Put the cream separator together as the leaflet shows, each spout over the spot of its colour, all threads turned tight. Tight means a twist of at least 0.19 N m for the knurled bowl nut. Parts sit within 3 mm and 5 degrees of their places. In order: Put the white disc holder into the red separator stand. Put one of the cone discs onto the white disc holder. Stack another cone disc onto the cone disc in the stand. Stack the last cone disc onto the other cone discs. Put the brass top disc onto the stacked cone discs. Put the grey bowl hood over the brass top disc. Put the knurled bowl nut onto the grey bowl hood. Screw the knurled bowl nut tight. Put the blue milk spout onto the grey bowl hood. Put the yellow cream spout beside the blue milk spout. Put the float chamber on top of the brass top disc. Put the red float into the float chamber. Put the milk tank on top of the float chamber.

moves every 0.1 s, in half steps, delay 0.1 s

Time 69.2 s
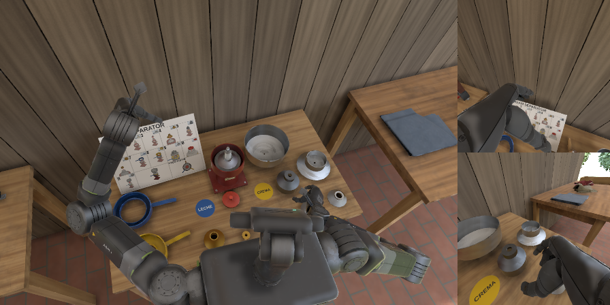C557 R581790386462580546577500563042t515508624i515585625m506544574r490540566l478539559e643739303 L435674402538577551580500440096t515512623i521394624m504394625r487393622l472396602e401700329

R573540473500516498500
R551542480
R528536489500504500500
R512524495
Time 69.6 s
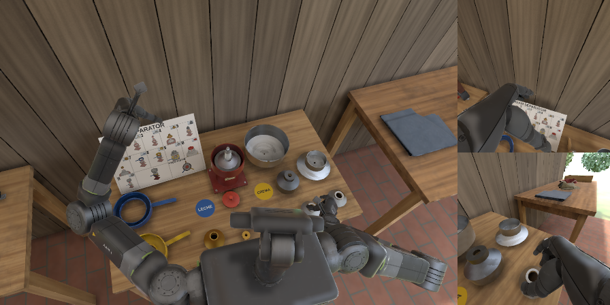C557 R596798381468581550584499555042t515508624i515585625m506544574r490540566l478539559e647731297 L435674402538577551580500440096t515512623i521394624m504394625r487393622l472396602e401700329

hold
R500502500
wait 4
R498502502
hold
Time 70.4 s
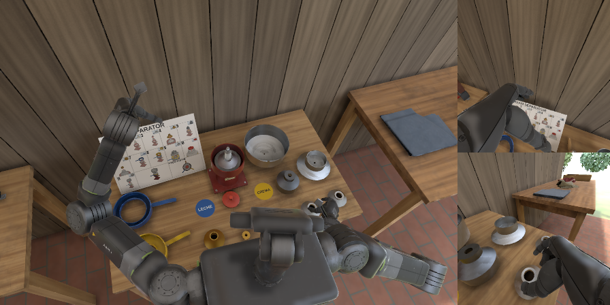C557 R598801380468581550584500554042t515508624i515585625m506544574r490540566l478539559e646732296 L435674402538577551580500440096t515512623i521394624m504394625r487393622l472396602e401700329

hold
hold
R496518502t500505500i500495500
R496534506498500500500
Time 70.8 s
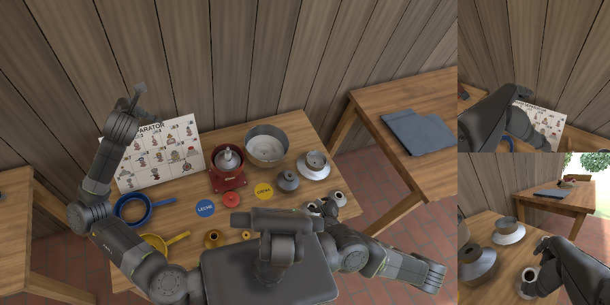C557 R598801380468581550584500554041t515508624i515585625m506544574r490540566l478539559e646732296 L435674402538577551580500440096t515512623i521394624m504394625r487393622l472396602e401700329

R496548508i500495500
R498552508t500503500i500495500e480532501
R498550504t500503500i500495500
R498538502t500503500i500495500
